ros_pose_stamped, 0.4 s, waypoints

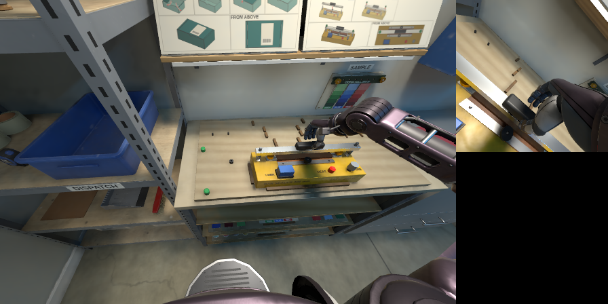R 489 -325 165, 0 0 -100, 100 3 0, 35, tips 13 16 105, 18 63 105, 3 63 105, -10 63 102, -23 65 91. Base. Camera 129 -9 545, 66 -4 -75, -7 -100 0
pose: {position: {x: 0.4894, y: -0.3254, z: 0.1649}, orientation: {x: -0.696, y: -0.718, z: -0.001, w: 0.001}}
gripper: {position: 0.0348}
thumb: {thumb_x: 0.0126, thumb_y: 0.0155, thumb_z: 0.1047}
index: {index_x: 0.0180, index_y: 0.0630, index_z: 0.1054}
middle: {middle_x: 0.0031, middle_y: 0.0629, middle_z: 0.1053}
ring: {ring_x: -0.0103, ring_y: 0.0628, ring_z: 0.1022}
little: {little_x: -0.0232, little_y: 0.0649, little_z: 0.0913}
base: {forward: 0.0000, left: 0.0000, turn_left: 0.000}

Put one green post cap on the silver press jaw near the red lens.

pose: {position: {x: 0.4892, y: -0.3257, z: 0.1717}, orientation: {x: -0.696, y: -0.718, z: -0.001, w: 0.001}}
gripper: {position: 0.0345}
thumb: {thumb_x: 0.0127, thumb_y: 0.0141, thumb_z: 0.1048}
index: {index_x: 0.0179, index_y: 0.0628, index_z: 0.1054}
middle: {middle_x: 0.0031, middle_y: 0.0627, middle_z: 0.1053}
ring: {ring_x: -0.0103, ring_y: 0.0626, ring_z: 0.1022}
little: {little_x: -0.0233, little_y: 0.0650, little_z: 0.0913}
base: {forward: 0.0001, left: -0.0001, turn_left: 0.000}
